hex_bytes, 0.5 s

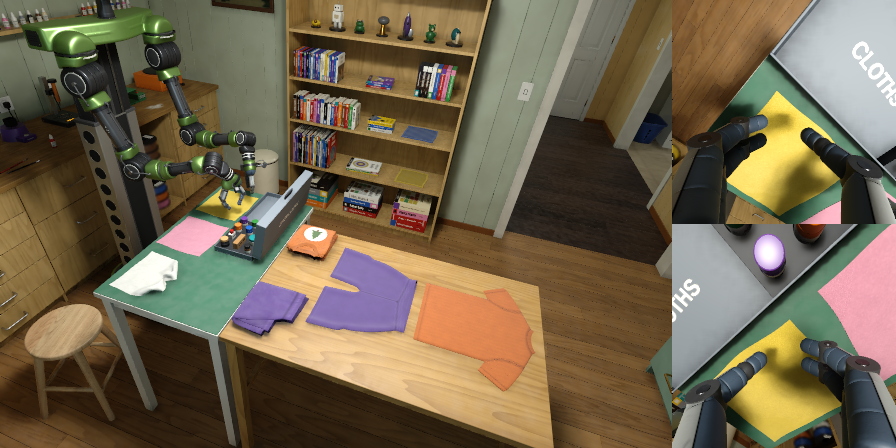R -410 1019 1533, -1 100 0, -81 -1 -58, 36, tips 0 -27 146, 12 26 147, -12 26 147. L -354 1019 1681, 0 100 1, 32 1 -95, 36, tips 0 27 146, 12 -26 147, -12 -26 147. Base. Camera 1895, 3 58 81, 100 -6 0

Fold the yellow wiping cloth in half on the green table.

7FE7F89D0800800800B5E8008008008008008008008008007FA8039D2800800800B60800800800800800800800800800800800800
